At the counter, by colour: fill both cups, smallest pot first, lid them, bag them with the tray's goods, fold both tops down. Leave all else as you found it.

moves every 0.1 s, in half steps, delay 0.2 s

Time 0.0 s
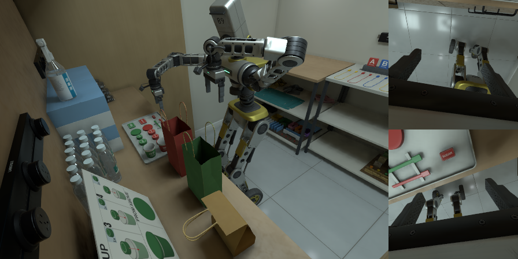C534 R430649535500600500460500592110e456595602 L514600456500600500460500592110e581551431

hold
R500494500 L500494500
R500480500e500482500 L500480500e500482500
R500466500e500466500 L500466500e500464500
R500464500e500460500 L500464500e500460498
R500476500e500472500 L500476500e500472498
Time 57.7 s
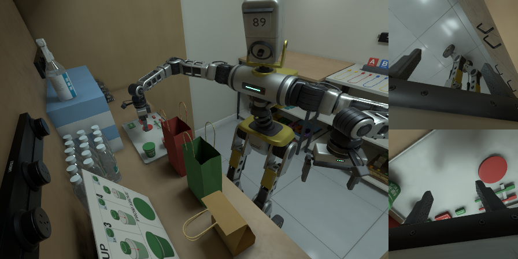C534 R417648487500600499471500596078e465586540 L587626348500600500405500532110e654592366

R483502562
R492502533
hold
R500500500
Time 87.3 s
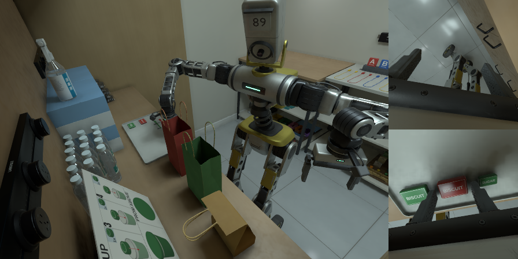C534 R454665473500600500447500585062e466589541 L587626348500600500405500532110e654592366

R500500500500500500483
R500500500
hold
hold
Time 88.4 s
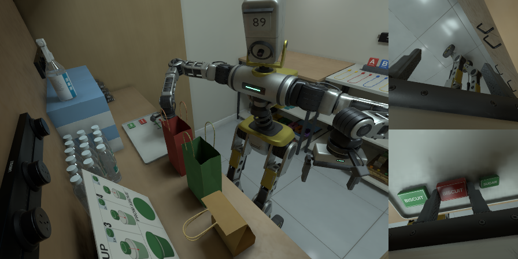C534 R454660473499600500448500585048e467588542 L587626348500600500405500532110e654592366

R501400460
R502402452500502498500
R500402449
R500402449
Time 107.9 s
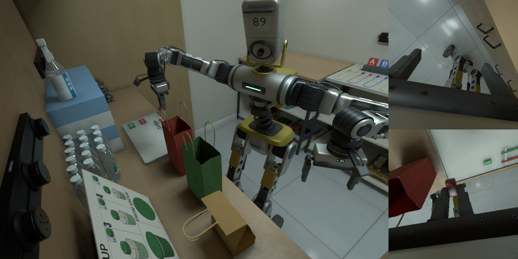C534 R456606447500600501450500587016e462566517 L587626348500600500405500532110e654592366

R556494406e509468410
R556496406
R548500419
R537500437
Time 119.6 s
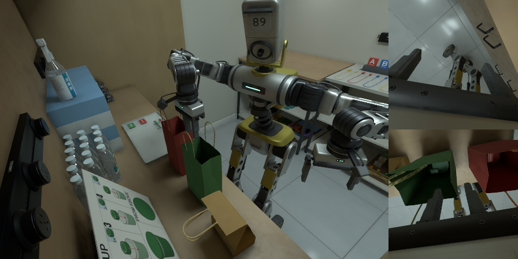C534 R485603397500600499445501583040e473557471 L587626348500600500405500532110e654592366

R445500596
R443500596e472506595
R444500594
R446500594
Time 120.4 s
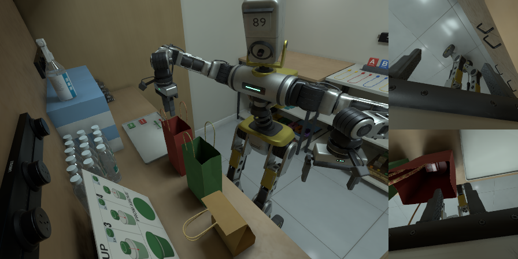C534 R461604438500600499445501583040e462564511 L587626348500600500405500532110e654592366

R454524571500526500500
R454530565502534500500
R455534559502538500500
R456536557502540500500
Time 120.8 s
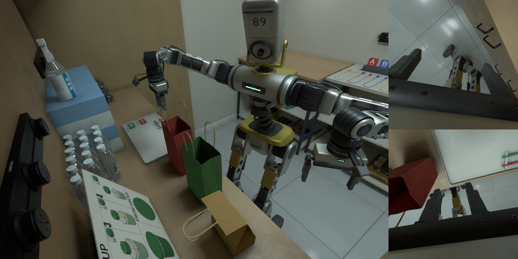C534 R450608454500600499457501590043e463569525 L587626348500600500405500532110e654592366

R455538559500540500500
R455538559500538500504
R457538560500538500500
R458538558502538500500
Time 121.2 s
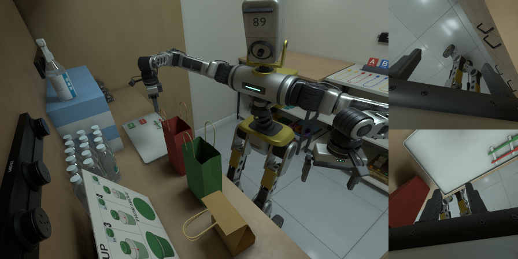C534 R441615467500600500485501599043e464576535 L587626348500600500405500532110e654592366

R456538557502538502500
R455538559500540502503
R455538559500540500500
R455538559500538500500
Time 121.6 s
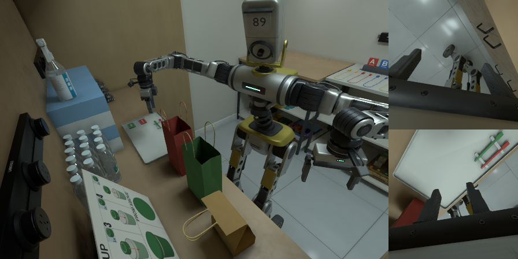C534 R431624479500600500513500599050e467581542 L587626348500600500405500532110e654592366

R456538557500538500500
R457538560500538500500e513506518
R457538560500538500500e508506513
R455536559500538502503
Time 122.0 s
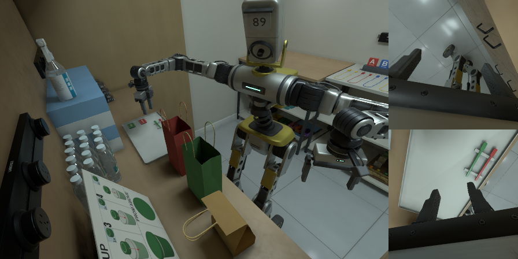C534 R422632492500600500541500591050e469584546 L587626348500600500405500532110e654592366

R455538559502538500500
R455538559502538500500
R458538558500540500500
R458536558500538502500
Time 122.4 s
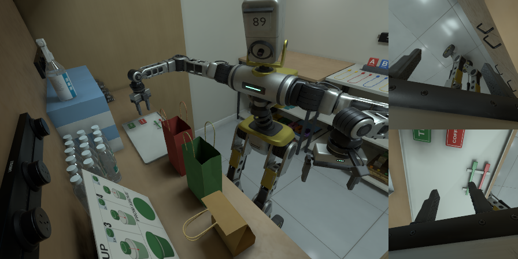C534 R412640505501600500565500576053e470586548 L587626348500600500405500532110e654592366

R461532552500532502500
R469526541502526502500
R482514521502516500500
hold
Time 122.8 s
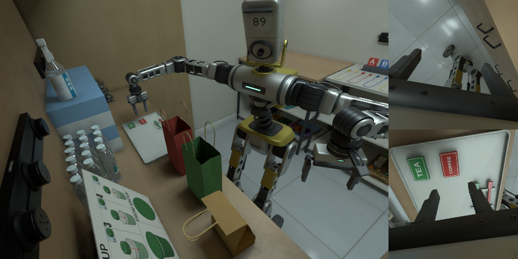C534 R404647516500600500583500557053e469588546 L587626348500600500405500532110e655592366

R500500500
hold
R500504500
R500522498
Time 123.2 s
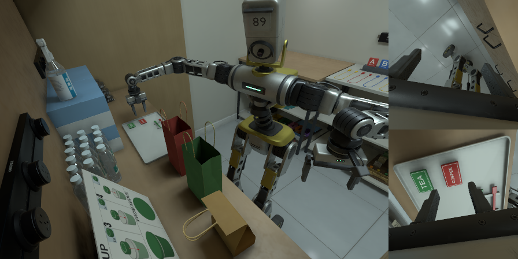C534 R402648518500600500585500553053e469588546 L587626348500600500405500532110e655592366

R500544498498500500500
R498556500
R498556500
R500552500
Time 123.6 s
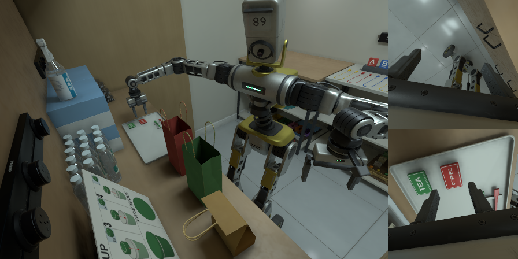C534 R402655518500600500585500553053e468589545 L587626348500600500405500532110e654592366

R500544500
R500526500
hold
R500500500
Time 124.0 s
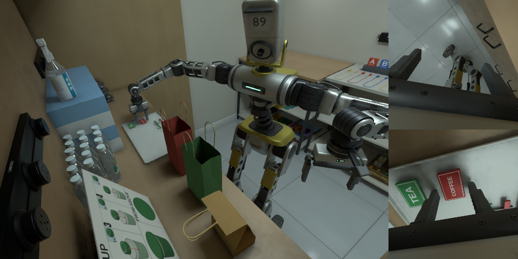C534 R402665518500600500585500553053e467591543 L587626348500600500405500532110e654592366

R500500500500500500482
hold
hold
hold
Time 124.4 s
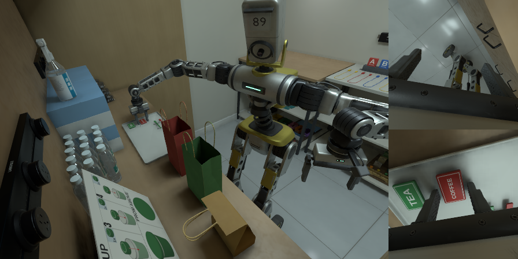C534 R402665518500600500585500553039e467591543 L587626348500600500405500532110e654592366

hold
hold
R500470498
R503438494500498500500
R513426484500490502500
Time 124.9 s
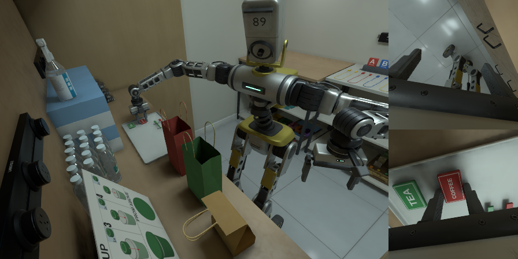C534 R402663518500600500585500553037e467590544 L587626348500600500405500532110e654592366

R523434471500482500500
R532444457500472500500e511486510
R537454447500466500500
R542458444500462500500
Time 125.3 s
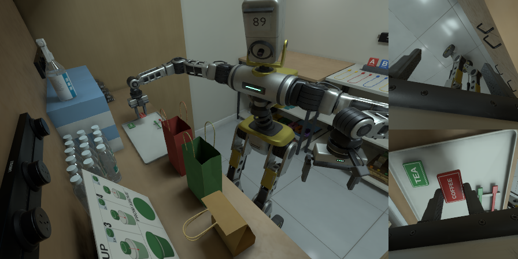C534 R407649512499600500578501563037e470588547 L587626348500600500405500532110e654592366

R544460443500462500500
R545460441500464500500
R545460441500464498500
R543458440500462498500
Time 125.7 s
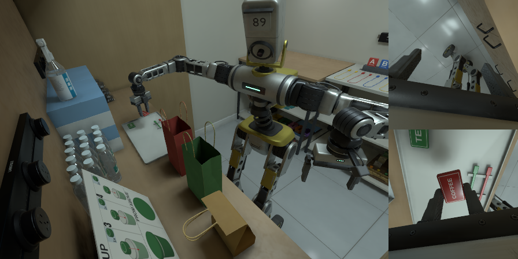C534 R416640500499600500558501582037e470587548 L587626348500600500405500532110e654592366

R542458442500462500500
R544460443500464500500
R545460441500464500500e489478480
R545460441500462498500e488474476
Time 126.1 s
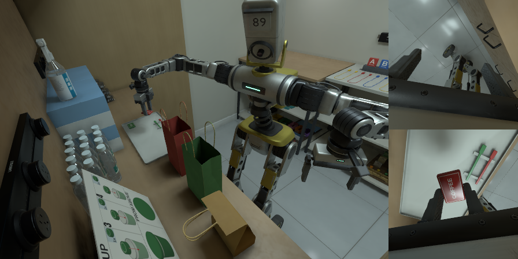C534 R425631487499600500533501594037e469584545 L587626348500600500405500532110e654592366

R542460442500462498500e487474471
R542460442500464500500e487476469
R542458442500464500500e487476467
R545458441500462500500e488472463
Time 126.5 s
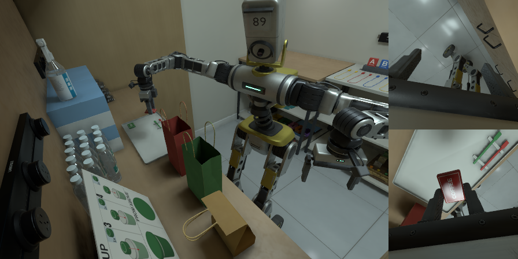C534 R435623475499600500506500600037e466578539 L587626348500600500405500532110e655591366

R545460441500462500500e489470460
R542460442500464500500e489472458
R542460442498464498500e491470456
R545462441498464498500
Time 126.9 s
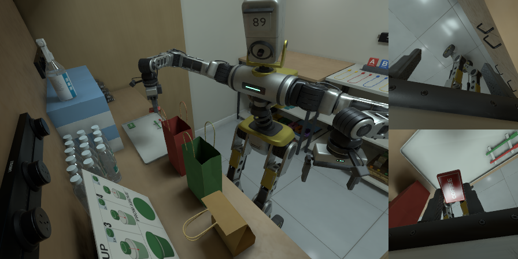C534 R444614462499600500478500598037e463572531 L587626348500600500405500532110e654592366

R545464441500464500500
R543468436500468500500
R544476432500474500500
R549484423500486500500
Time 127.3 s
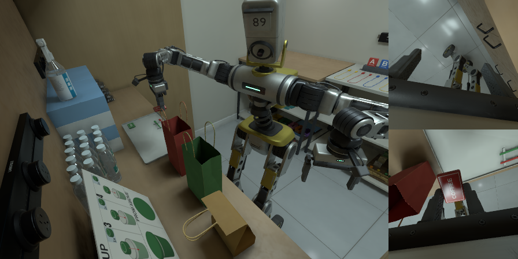C534 R455605448500600500452500588037e462566520 L587626348500600500405500532110e654592366

R553490416e503470421
R554496410e508472416
R551498411e512478415
R545500424e512486427
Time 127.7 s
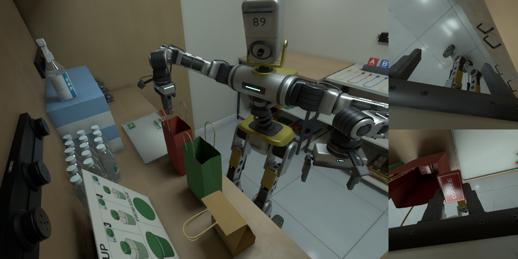C534 R466603430499600500449500586037e463560503 L587626348500600500405500532110e654592366

R534500443
R519500469
R506500489
hold
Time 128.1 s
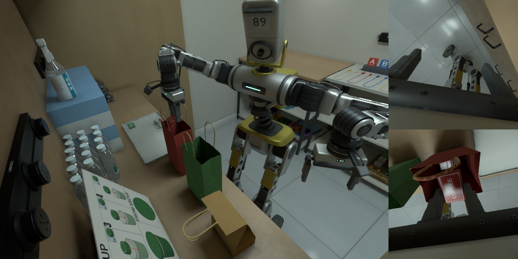C534 R472603420499600500449500586037e465558491 L587626348500600500405500532110e654592366

hold
R498518500
R498536500500498498500
R498548500
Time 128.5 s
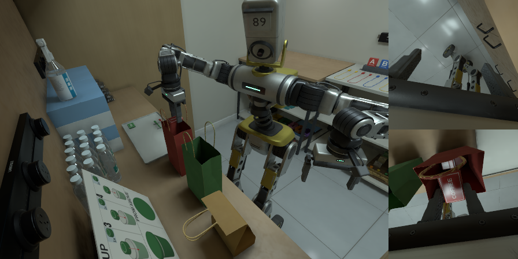C534 R472605419500600500449500586037e465559491 L587626348500600500405500532110e654592366

R500548500
R500544500
R500538500500500500513
R500524500
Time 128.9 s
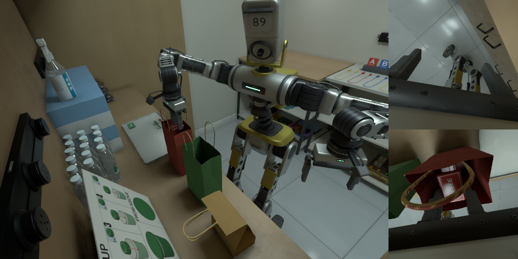C534 R472616419500600500448500585037e463563491 L587626348500600500405500532110e654592366

hold
hold
hold
hold
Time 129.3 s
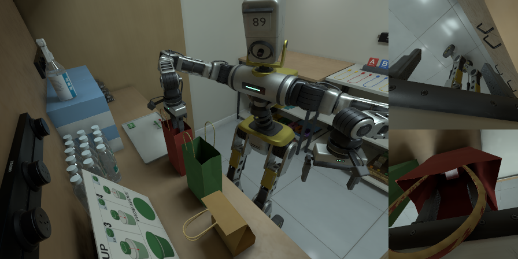C534 R472618419500600500448500585050e462565491 L587626348500600500405500532110e654592366

hold
R500472500
R498444502e512472504
R497430508
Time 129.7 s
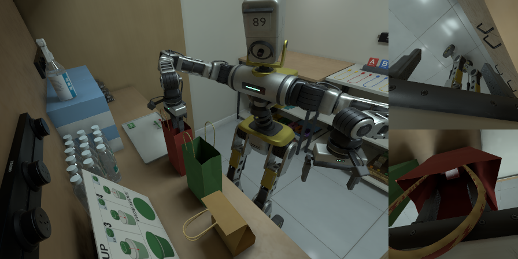C534 R472616419500600500448500585050e462564491 L587626348500600500405500532110e654592366

R488434520
R469460550
R453486577
R444502592
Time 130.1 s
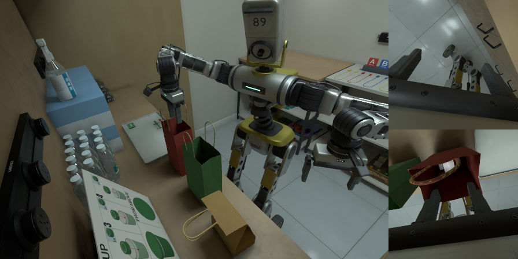C534 R468603426500600500448500585050e464559496 L587626348500600500405500532110e654592366

R444506594e495520590
R443512586500504500500e500520583
R444516578500512500500
R444524568502524500500
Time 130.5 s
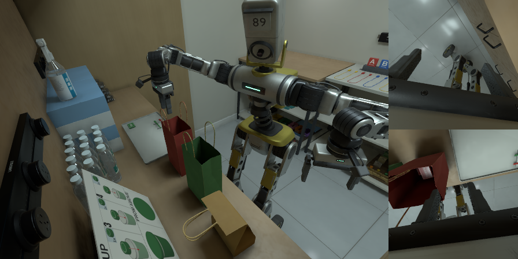C534 R455605445501600499450501587050e462564514 L587626348500600500405500532110e654592366

R443532559502534500500
R442536555502538500500
R442538553500538500500
R443538551500538502500
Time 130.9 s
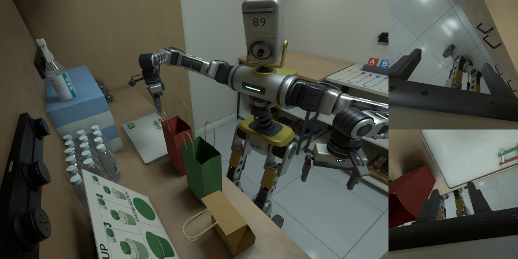C534 R445610457501600500469500595050e462570525 L587626348500600500405500532110e654592366

R443538551500538502500
R443538551500538500500e506516525
R441538551500538500500e506514523
R441536551500538500500e505514519
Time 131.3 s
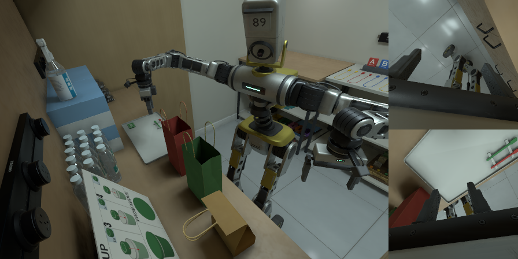C534 R432619468500600499497501600050e463575532 L587626348500600500405500532110e654592366

R443538551502538500500
R443540551502540500500
R443540551500538502503
R440538553500538502500
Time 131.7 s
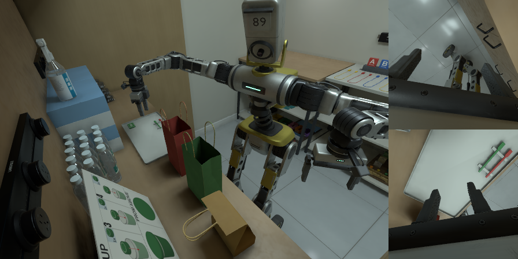C534 R420627479501600500525500597050e464579535 L587626348500600500405500532110e654592366

R441538551500538500500
R443538551500538500500
R443538551500538500500
R443538551500538502500
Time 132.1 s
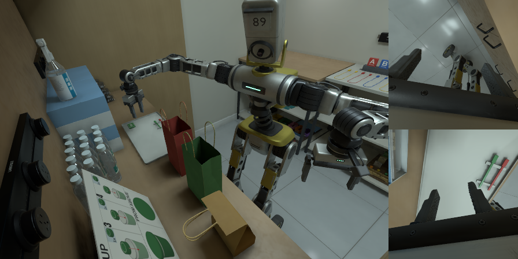C534 R405636491500600499554500584053e463582535 L587626348500600500405500532110e655592366

R441538551502538502500
R441538551502538500500
R443538549500538500500
R450534542500532502500
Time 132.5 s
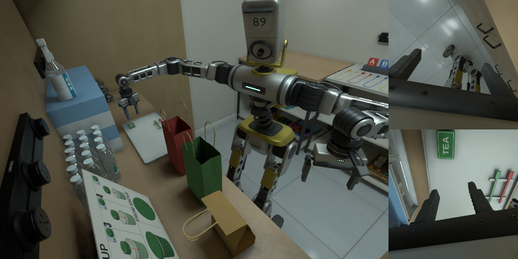C534 R394643501500600500574500568053e461585529 L587626348500600500405500532110e655592366

R460526534500526502500
R476512520
R493504507
hold
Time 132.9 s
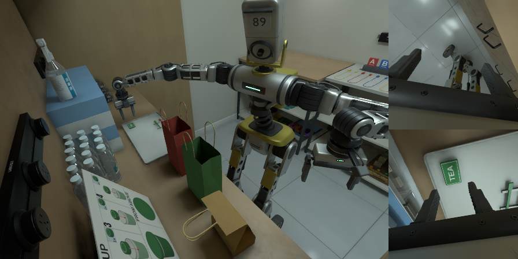C534 R386649508500600499585500553053e457589519 L587626348500600500405500532110e655592366

hold
R498522500502502500500
R498544500
R500554500
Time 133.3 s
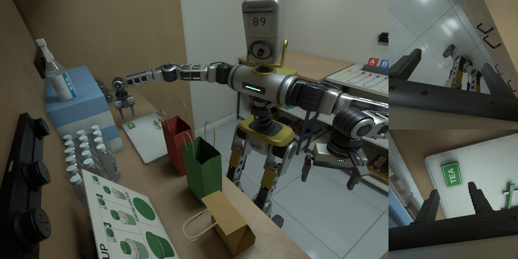C534 R386650508500600500585500553053e457590519 L587626348500600500405500532110e654592366

R500554500
R500550500
R498542498
R498524500
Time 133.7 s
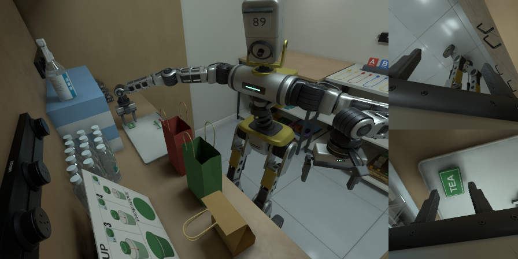C534 R386663508500600500585500552053e457595517 L587626348500600500405500532110e654592366

hold
hold
R500500502500500500482
hold
